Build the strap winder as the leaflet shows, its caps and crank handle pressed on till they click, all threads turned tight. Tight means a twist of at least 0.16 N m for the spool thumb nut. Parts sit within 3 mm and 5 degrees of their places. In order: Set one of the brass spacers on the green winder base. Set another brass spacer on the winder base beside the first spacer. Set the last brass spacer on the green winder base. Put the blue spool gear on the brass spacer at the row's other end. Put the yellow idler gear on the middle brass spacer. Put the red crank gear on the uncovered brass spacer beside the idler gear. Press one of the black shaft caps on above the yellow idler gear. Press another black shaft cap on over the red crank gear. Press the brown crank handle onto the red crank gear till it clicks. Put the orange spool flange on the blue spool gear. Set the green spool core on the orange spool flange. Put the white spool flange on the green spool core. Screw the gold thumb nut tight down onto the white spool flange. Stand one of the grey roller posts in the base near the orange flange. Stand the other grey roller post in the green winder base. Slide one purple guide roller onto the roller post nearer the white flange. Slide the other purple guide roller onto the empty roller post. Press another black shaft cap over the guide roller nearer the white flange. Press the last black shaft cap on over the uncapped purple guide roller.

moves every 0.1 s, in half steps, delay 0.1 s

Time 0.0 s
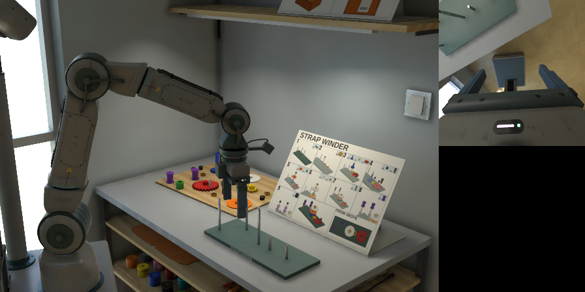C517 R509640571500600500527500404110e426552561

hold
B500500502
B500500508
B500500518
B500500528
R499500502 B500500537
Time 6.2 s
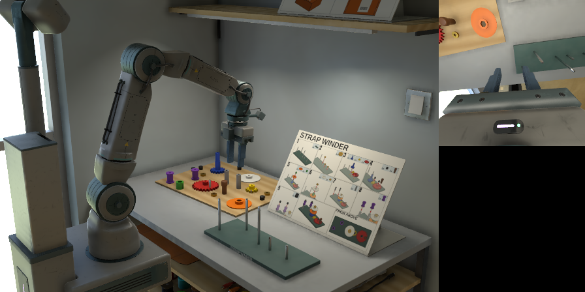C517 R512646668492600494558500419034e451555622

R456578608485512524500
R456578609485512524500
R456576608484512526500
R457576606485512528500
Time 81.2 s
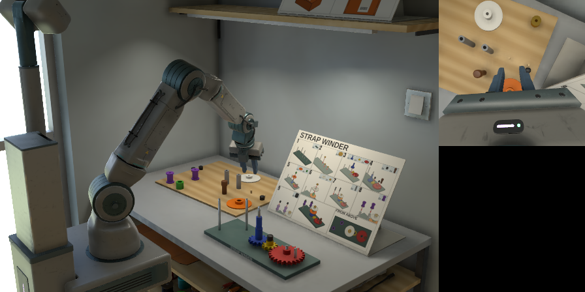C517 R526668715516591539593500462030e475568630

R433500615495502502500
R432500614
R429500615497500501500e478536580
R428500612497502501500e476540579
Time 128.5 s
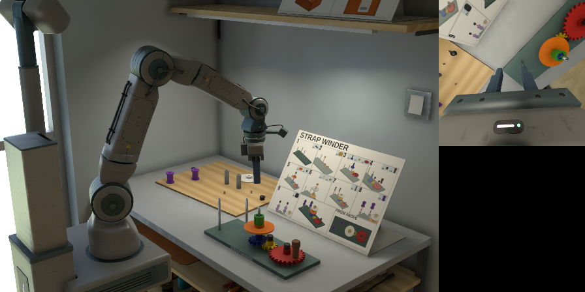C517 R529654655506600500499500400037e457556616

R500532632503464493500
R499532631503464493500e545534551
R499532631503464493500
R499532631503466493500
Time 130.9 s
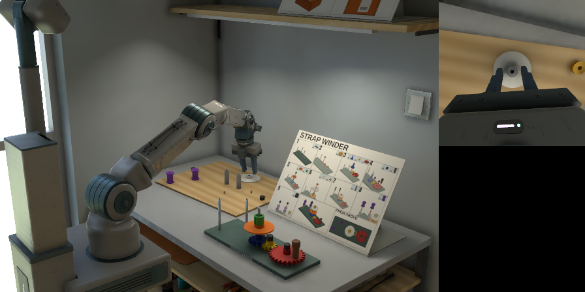C517 R529687760514597520583500444037e482610672

R501518498
hold
hold
R500500500500500500495
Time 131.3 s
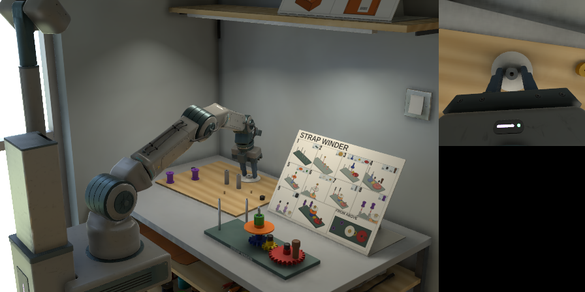C517 R530691760514597520583500444037e482611672

hold
hold
R500500500500500500495
hold
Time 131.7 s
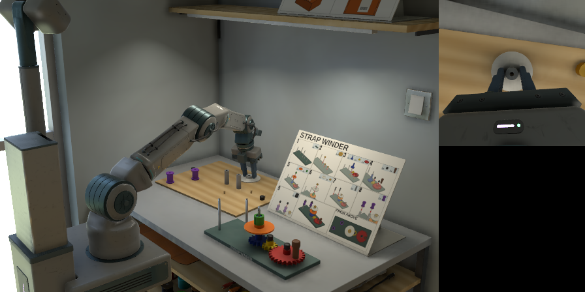C517 R530691760514597520583500444027e482611672

R500500500500500500495
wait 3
R500500500500500500495
hold
hold
R499478497
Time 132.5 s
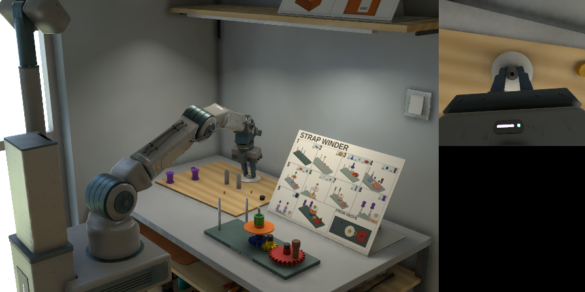C517 R530691760514597520583500444025e482612672

R499454493
R499424478e502452470
R502408457
R502408426
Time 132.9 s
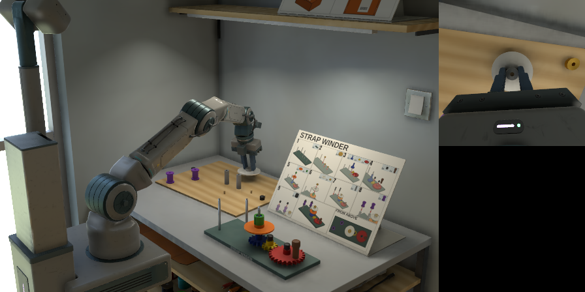C517 R529682758514597520583500444025e482606669

R501424400499498502500
R502446383499496502500
R502462374499494502500
R501476371499494502500
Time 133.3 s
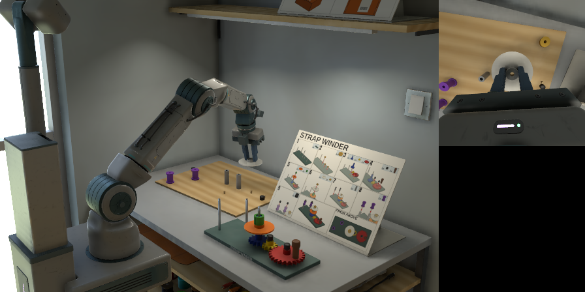C517 R530665736514597521584500445025e481586652

R500482368499494502500
R501486369
R501488369498496499500
R501488369
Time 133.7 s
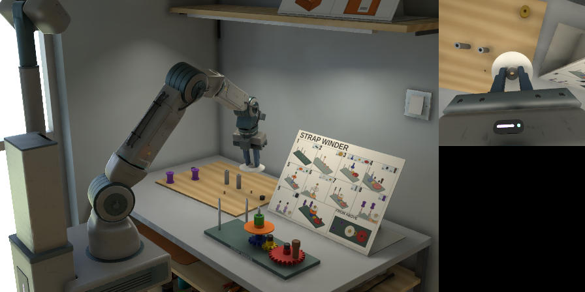C517 R529661708512597521586500448025e477571631

R501488369499496502500
R501486369499496502500
R501488369500496500500
R501488369500496500500e455472434
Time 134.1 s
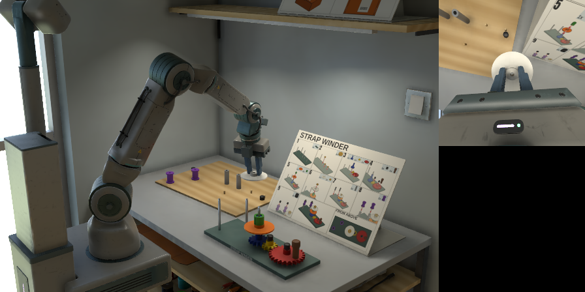C517 R529659681512597522587500451025e468561615

R501488369499496502500
R504488368497496501500
R501488371497496501500
R500488373500496500500
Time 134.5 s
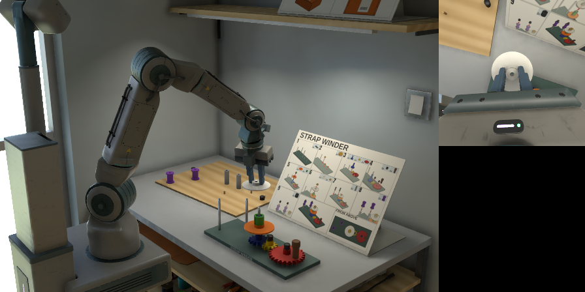C517 R529656653511597522588500453025e458556603

R502492378500494500500
R503496390
R501500404
R499506428
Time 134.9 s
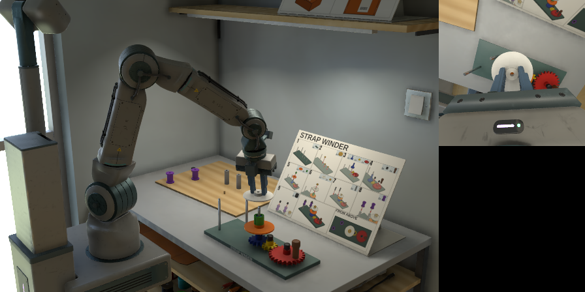C517 R529655628511597522590500456025e449553598

R500512450
R502510477
R501504492
hold
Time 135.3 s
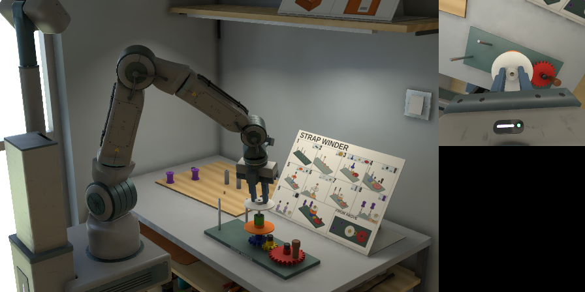C517 R529657619511597522590500456025e448553595

hold
R499502502
R501506503
R501514503
R500522500
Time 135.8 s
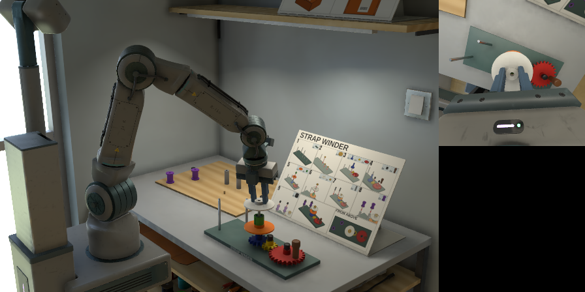C517 R529657620511597522590500456025e449553595

R500526500
R500524500
R500514500
hold
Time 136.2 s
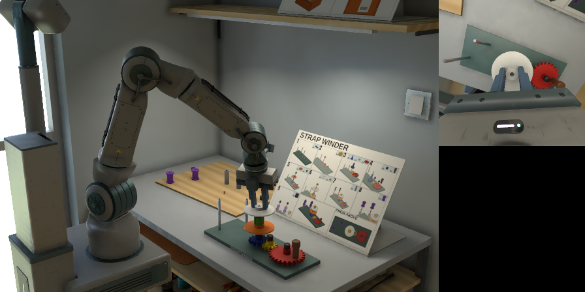C517 R529662620511597522590500456025e452554594

hold
R499512502
R499522502
R500518500
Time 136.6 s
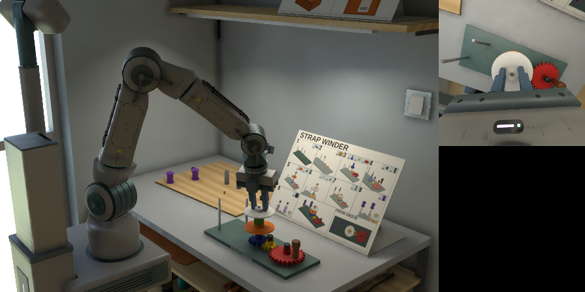C517 R529663620511597522590500456025e453555594

hold
hold
R500502500500500500510
hold
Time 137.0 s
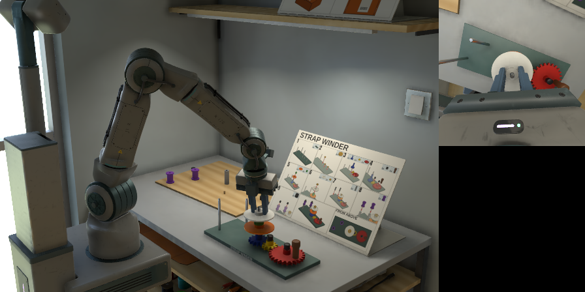C517 R529665620511597522590500456025e454555593

R500500500
hold
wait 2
R500478500
R501458503
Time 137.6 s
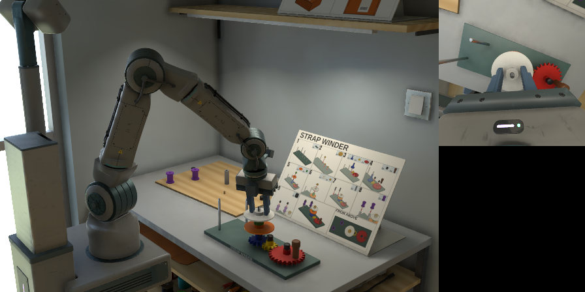C517 R529666620511597522590500456035e454555593

R497444521
R492446547500500500506
R486464586
R481490616499498502500
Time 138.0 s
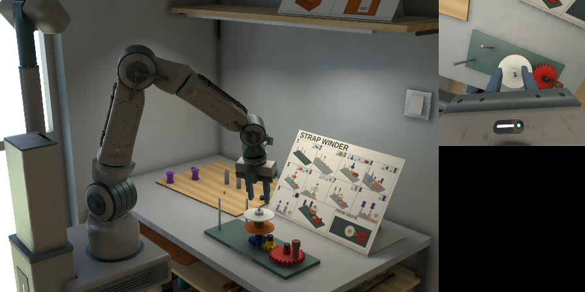C517 R529656624511597522590499456041e448553597

R483510631e531508514
R487520632
R492522632
R495524634503498499500
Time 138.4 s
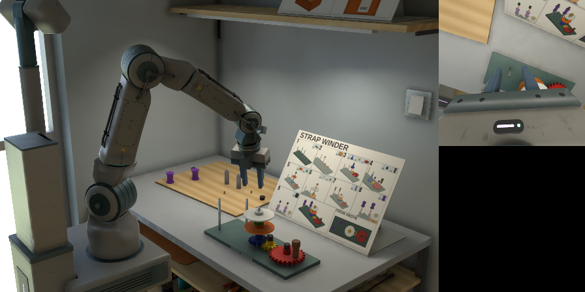C517 R526656650510597521590500457041e453554601

R507526632
R517526628
R528526629
R535524627500498500500
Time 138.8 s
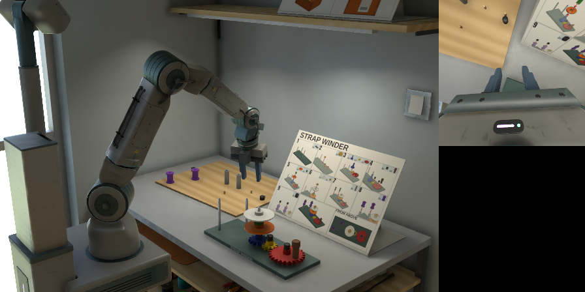C517 R527661678510597522591500458041e467560611

R545524625
R554524620
R562526615
R569524610
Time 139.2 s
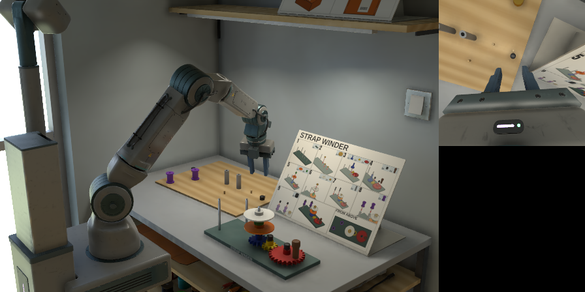C517 R536667704509597522591501458041e482573627

R575526608503498499500
R577530602
R568538587
R556544571
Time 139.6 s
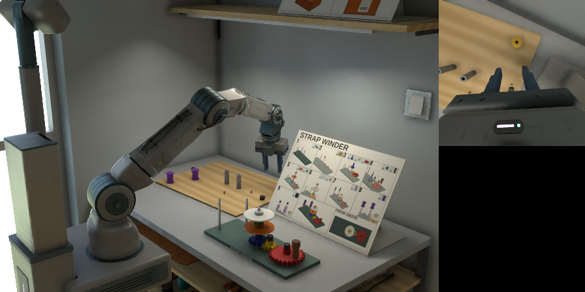C517 R549672725509597522591501459041e493595646

R539546546501500498500
R523542523
R510524507
hold
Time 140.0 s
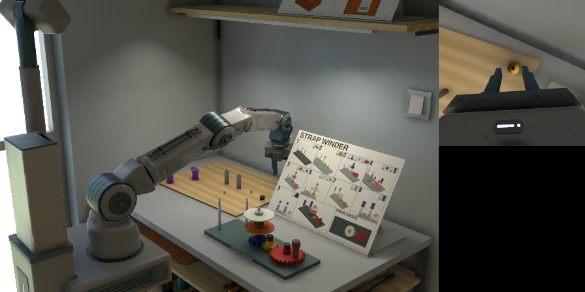C517 R559682738509597522591500459041e496615659

hold
hold
hold
R501516498
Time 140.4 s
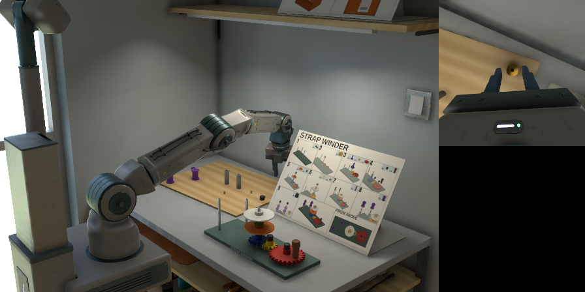C517 R560683738510597522591500459041e496615659

R501532498500498500500
R500542500
R500536500
R500522500
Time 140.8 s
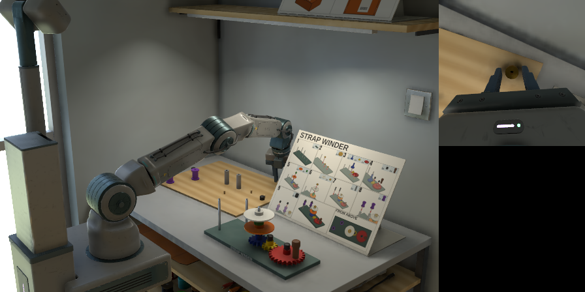C517 R560690738510597522592500460041e497617659

hold
hold
R500498500500500500495
hold
R500500500
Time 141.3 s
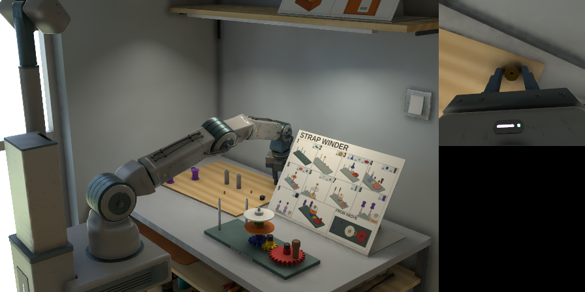C517 R560691738510597522592500460041e497618659

R500500500500500500495
hold
R500500500500500500495
hold
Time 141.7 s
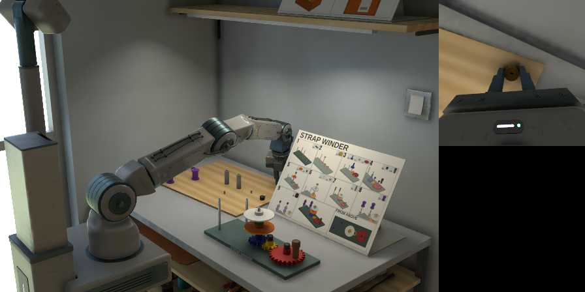C517 R560691738510597522592500460031e497619659

R500500500500500500495
hold
R500500500500500500495
hold
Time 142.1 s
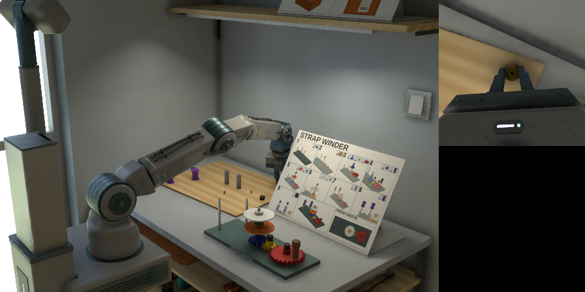C517 R560691738510597522592500460027e497619659

hold
R498478499
R495452496500498500500
R482420486500494500500
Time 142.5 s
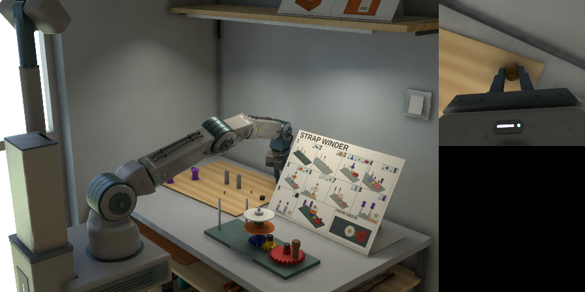C517 R560689738510597522592500460027e497618659

R467410472500486500500e494416454
R441426450500472500500
R420454429500458500500
R416470408499452502500
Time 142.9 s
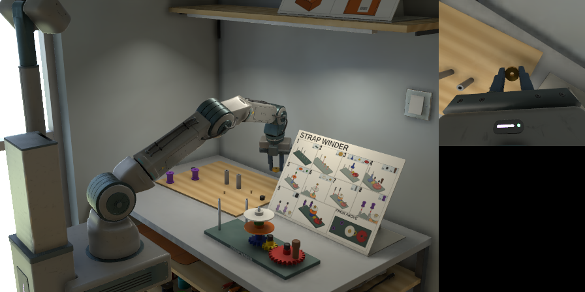C517 R550673731507597524597499474027e496601650

R425472392499452502500
R440472379499454502500
R451472373499454502500
R461472371499440502500e489460388
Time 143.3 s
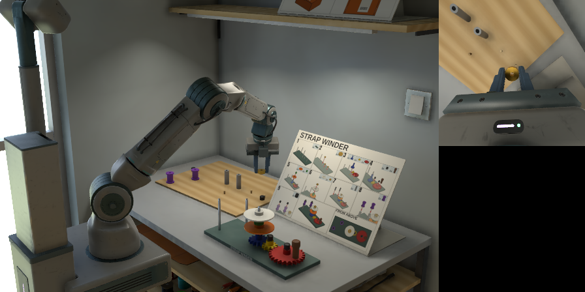C517 R537668711500597524600499504027e491581628

R469472368499420502500e498480387
R478472363499412502500
R484472364499412502500
R489472364499418502500
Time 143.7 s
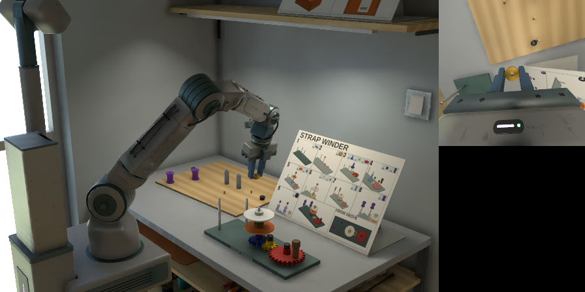C517 R529661680486597520581499559027e488575605

R494472362499422502500
R498470361499426502500
R503470361499428502500
R504476368499420502500e482508426
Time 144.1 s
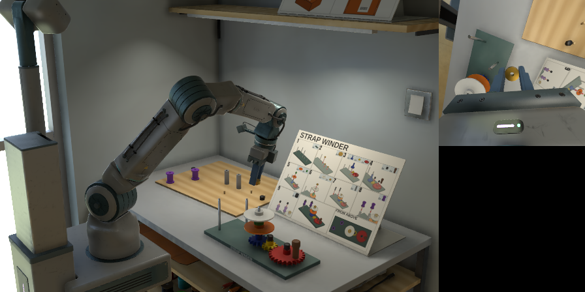C517 R527655652478597509537500593027e483573587

R506482378499412502500e489516432
R508494390499432502500
R506504402499462502500
R504518427500486500500
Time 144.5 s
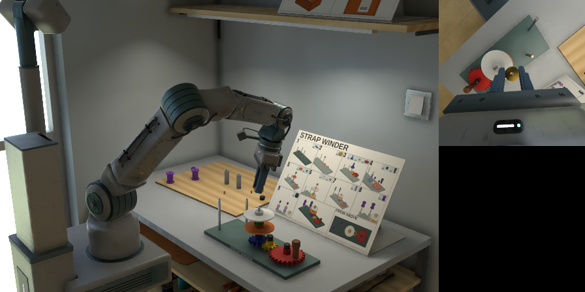C517 R528653627476597497487500599027e479574573

R502530455500496500500
R502526481
hold
hold
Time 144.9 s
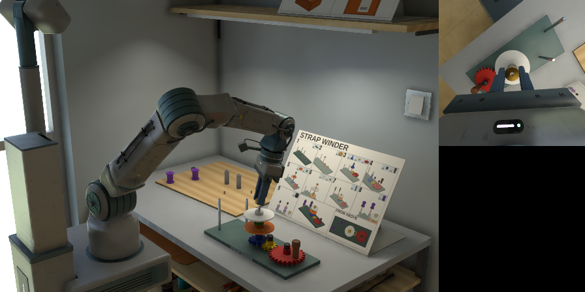C517 R528657619476597496483500599027e477576567

R500500500
hold
R498500499
R494502499
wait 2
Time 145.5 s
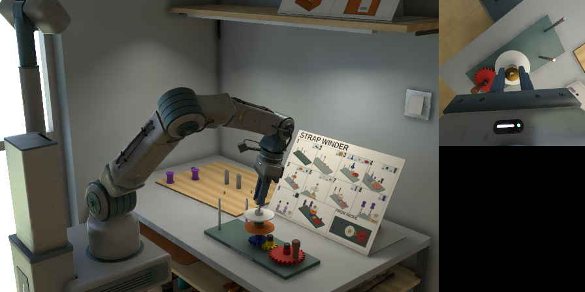C517 R527658619476597496483500599027e477576567

hold
R498500499
R498504499
R500508500
R500514500
